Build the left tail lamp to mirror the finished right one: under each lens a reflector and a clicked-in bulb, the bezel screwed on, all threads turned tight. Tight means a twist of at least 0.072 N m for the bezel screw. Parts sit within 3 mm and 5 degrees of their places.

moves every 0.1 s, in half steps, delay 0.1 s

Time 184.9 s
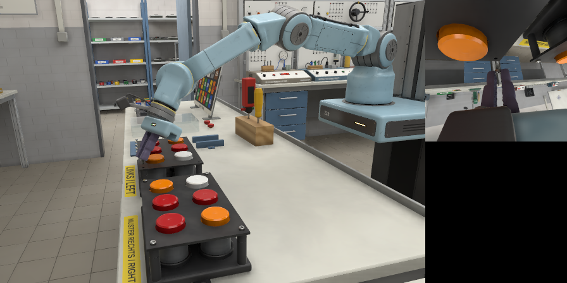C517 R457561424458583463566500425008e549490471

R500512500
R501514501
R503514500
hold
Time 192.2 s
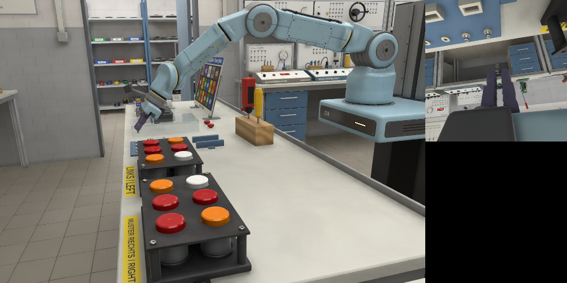C517 R438562500442579480533500406008e537480510

R527490405500482500500
R520502432
R513512453
R506512477
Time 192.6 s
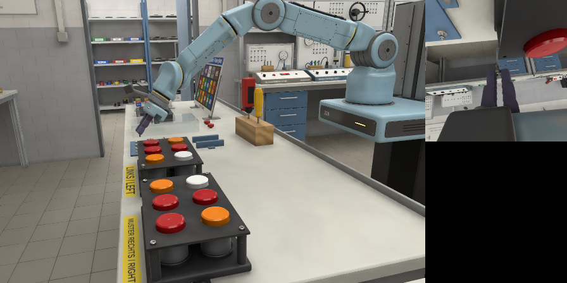C517 R444561481444579474542500409008e540476500

hold
R500498500
R500498500500498500500
hold
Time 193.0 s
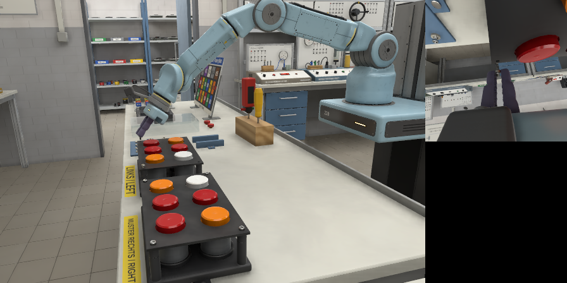C517 R444561480444579474542500409008e540476500

hold
R501504499
R500508497
R499510499
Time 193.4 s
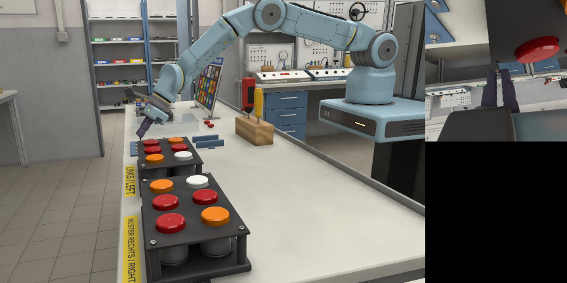C517 R444562480444579474543500410008e540477500

R500510500
R500512500
R499514499
R499510499
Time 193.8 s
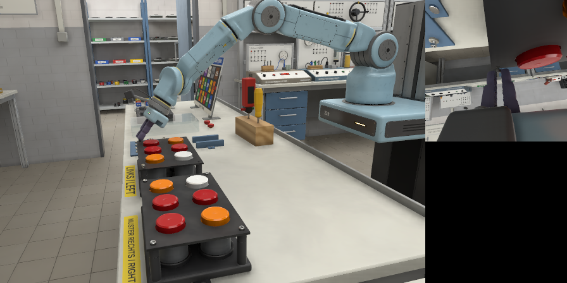C517 R444564480444579474542500409008e539478500

R499510499499500499497
hold
hold
hold
hold
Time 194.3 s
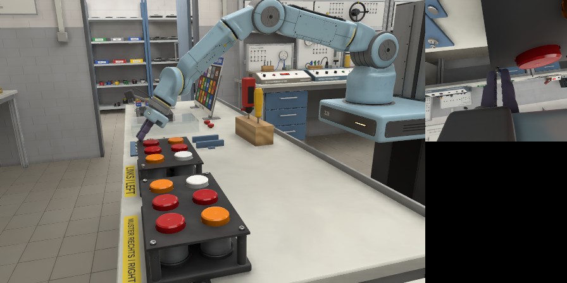C517 R444564480444578473542499409008e539478501

R500508500
R500506500
R499506501
R497506503
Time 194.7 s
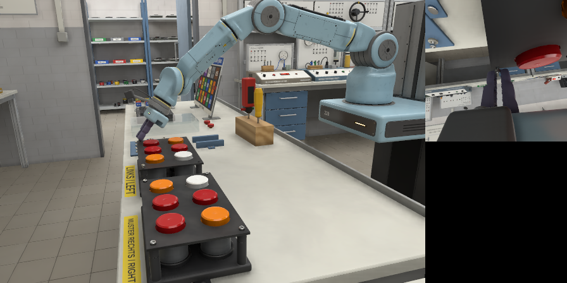C517 R444564480444579473542499409008e539478501

R496506501
R496506499
R497506497
R499506496
R500506497
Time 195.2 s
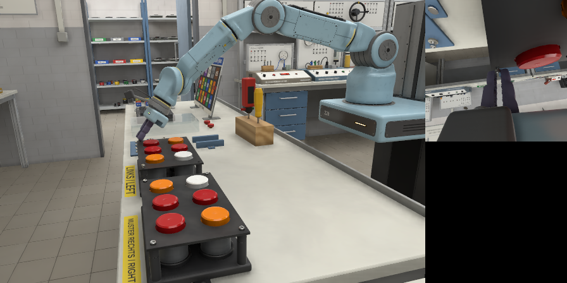C517 R444564480444579473542499409008e539479500

R500506500
R500508500
R497510500
hold
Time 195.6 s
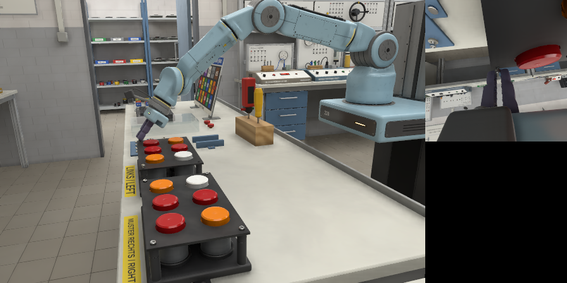C517 R444564480444579473542499409008e539478501

hold
R499508501
R500506503
R497506503
R494506500
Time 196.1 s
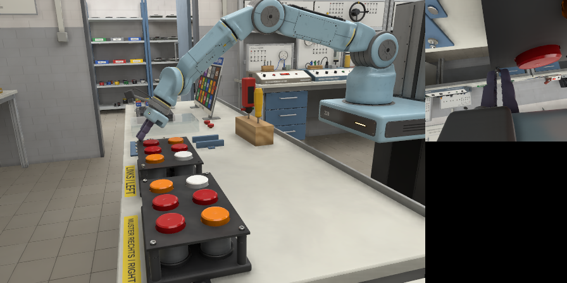C517 R444564480444579473542499409008e539478501

R494506497
R496506496
R499506496
R500506497
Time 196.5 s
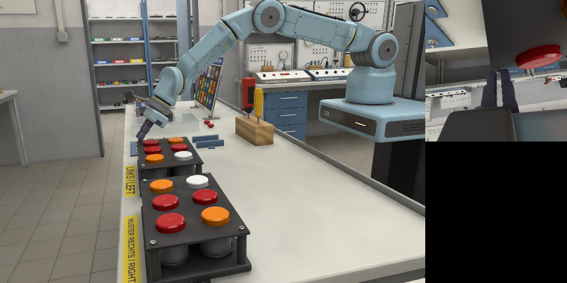C517 R444564480444579473542499409008e539478500

R500506500
R500506503
R499508501
R499510499
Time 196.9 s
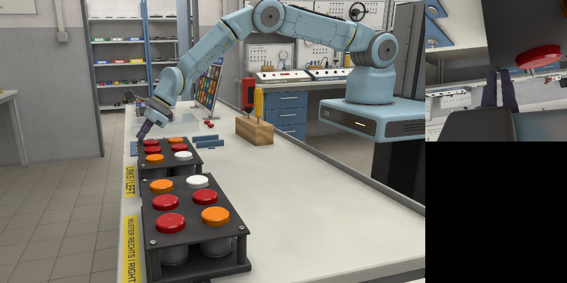C517 R444564480444579473542499409008e539478501

hold
hold
R497508503
hold
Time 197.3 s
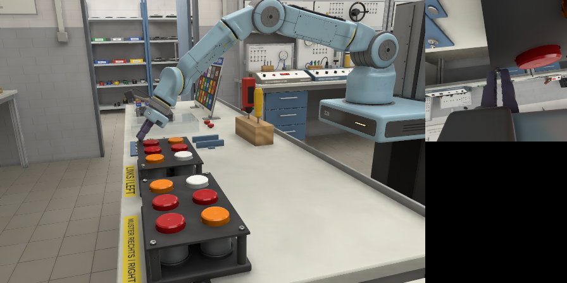C517 R444564480444579473542499409008e539478501

R494506500
R494506497
R496506496
R499506496
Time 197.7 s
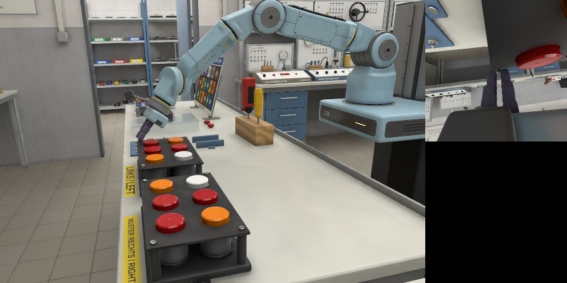C517 R444564480445579473542499409008e539479500

R500506497
R501506501
R500506503
R497506503
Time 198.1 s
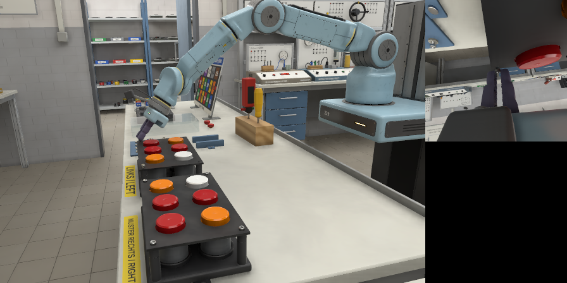C517 R444564480444579473542499409008e539478501

R499508501
R499510499
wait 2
R496508501
R493506501
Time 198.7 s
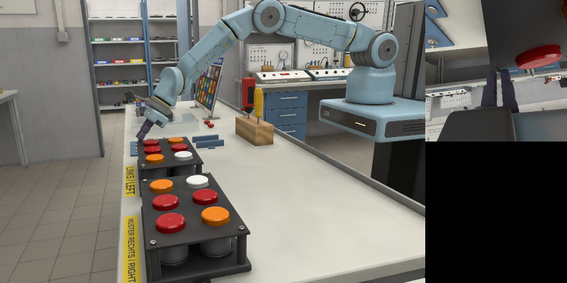C517 R444564480444579473542499409008e539479501

R493506499
R494506494
R499506496
R503506497
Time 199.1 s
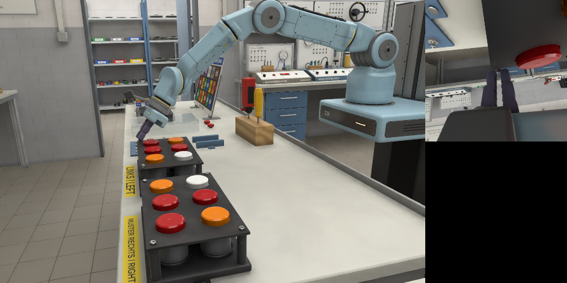C517 R444564480445579473542499409008e539479500

R501506501
R501506504
R497506503
R494506503
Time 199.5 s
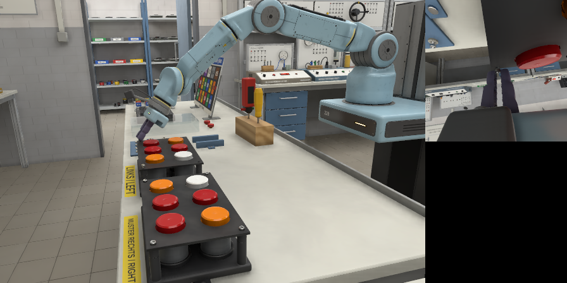C517 R444564480444578473542499409008e539478501

R494508500
R499510499
hold
hold
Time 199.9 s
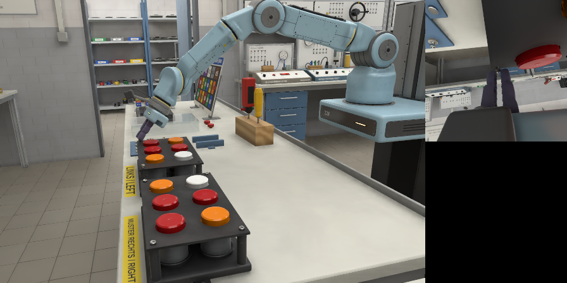C517 R444564480444579473542499409008e539478501

R496508499
R493506499
R496506496
R500506494
